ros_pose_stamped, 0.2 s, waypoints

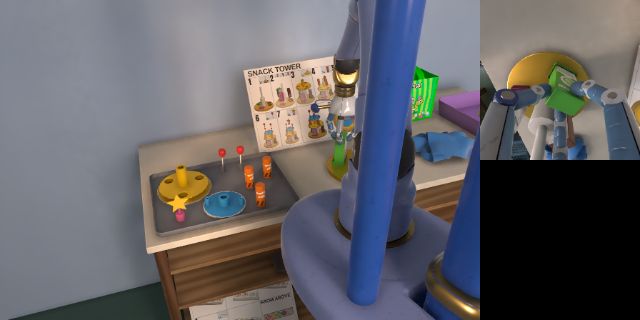R 442 -268 106, 0 0 -100, 60 -80 0, 31, tips 0 -22 146, 22 12 146, -20 12 146. Base. Camera -363 517 711, 76 -39 -52, -50 -86 -7
pose: {position: {x: 0.4424, y: -0.2679, z: 0.1062}, orientation: {x: -0.949, y: -0.314, z: 0.001, w: 0.002}}
gripper: {position: 0.0306}
thumb: {thumb_x: 0.0000, thumb_y: -0.0216, thumb_z: 0.1455}
index: {index_x: 0.0221, index_y: 0.0124, index_z: 0.1458}
middle: {middle_x: -0.0197, middle_y: 0.0119, middle_z: 0.1463}
base: {forward: 0.0000, left: 0.0000, turn_left: 0.000}

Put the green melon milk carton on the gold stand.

pose: {position: {x: 0.4423, y: -0.2666, z: 0.0989}, orientation: {x: -0.949, y: -0.315, z: 0.001, w: 0.003}}
gripper: {position: 0.0159}
thumb: {thumb_x: 0.0000, thumb_y: -0.0143, thumb_z: 0.1426}
index: {index_x: 0.0061, index_y: 0.0074, index_z: 0.1398}
middle: {middle_x: -0.0054, middle_y: 0.0059, middle_z: 0.1402}
base: {forward: 0.0002, left: 0.0001, turn_left: 0.000}
